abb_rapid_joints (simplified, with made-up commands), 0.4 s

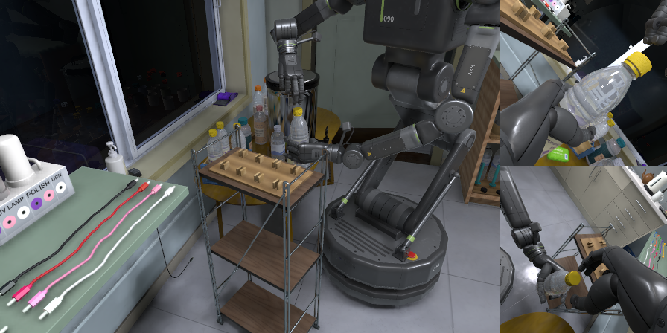R joints 27 55 -35 129 65 -69 -5, 356 -168 871, -1 -1 -100, 54 84 -1, 44, tips 15 17 125, 24 76 126, 7 76 126, -10 40 66, -21 39 59. L joints 19 5 -67 59 12 29 95, 352 -182 712, -12 -99 -2, -99 12 -3, 26, tips 15 -21 124, 24 -75 128, 5 -50 115, -12 -50 116, -28 -91 108. Torso joints 290. Base. Camera 1127 658 1278, -49 -71 -51, -80 60 -6
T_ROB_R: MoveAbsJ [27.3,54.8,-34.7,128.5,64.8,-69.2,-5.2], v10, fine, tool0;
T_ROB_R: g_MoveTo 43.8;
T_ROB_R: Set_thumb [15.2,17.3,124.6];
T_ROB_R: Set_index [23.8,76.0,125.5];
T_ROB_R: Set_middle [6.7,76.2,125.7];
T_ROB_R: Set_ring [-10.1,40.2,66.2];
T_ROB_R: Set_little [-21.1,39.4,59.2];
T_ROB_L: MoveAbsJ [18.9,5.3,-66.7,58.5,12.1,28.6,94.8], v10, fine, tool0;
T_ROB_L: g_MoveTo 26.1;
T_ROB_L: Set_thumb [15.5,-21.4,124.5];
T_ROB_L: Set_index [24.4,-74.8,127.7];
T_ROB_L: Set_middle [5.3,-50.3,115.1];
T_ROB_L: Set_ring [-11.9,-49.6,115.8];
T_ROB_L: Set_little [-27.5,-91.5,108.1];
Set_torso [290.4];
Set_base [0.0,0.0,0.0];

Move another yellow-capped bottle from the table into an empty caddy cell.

T_ROB_R: MoveAbsJ [29.6,51.2,-37.3,127.8,65.1,-70.7,-8.1], v60, fine, tool0;
T_ROB_R: g_MoveTo 43.7;
T_ROB_R: Set_thumb [15.2,17.2,124.6];
T_ROB_R: Set_index [23.8,76.4,125.5];
T_ROB_R: Set_ring [-10.1,40.2,65.7];
T_ROB_R: Set_little [-21.4,39.5,58.7];
T_ROB_L: MoveAbsJ [18.8,5.4,-66.6,59.0,12.0,28.1,94.5], v10, fine, tool0;
T_ROB_L: g_MoveTo 11.4;
T_ROB_L: Set_thumb [16.8,-30.3,123.6];
T_ROB_L: Set_index [24.4,-72.5,127.7];
T_ROB_L: Set_middle [5.2,-46.2,112.1];
T_ROB_L: Set_ring [-11.6,-46.3,114.3];
T_ROB_L: Set_little [-27.5,-92.2,108.3];
